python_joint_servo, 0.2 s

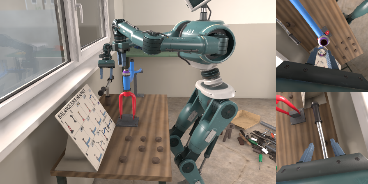R joints 77 49 -86 61 -68 71 -71, 578 -314 209, 10 45 -89, 97 -23 -1, 56. L joints 93 7 -78 75 91 -102 94, 481 -24 369, -2 -2 -100, -42 91 -1, 31. Torso joints 395. Base. Camera 562 1264 662, -12 -93 -34, -99 14 -2
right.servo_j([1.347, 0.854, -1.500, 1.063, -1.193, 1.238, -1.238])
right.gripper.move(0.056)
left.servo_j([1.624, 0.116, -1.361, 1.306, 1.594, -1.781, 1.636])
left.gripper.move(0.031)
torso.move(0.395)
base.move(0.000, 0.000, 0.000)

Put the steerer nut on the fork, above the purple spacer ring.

left.servo_j([1.615, 0.118, -1.360, 1.355, 1.596, -1.779, 1.681])
left.gripper.move(0.001)
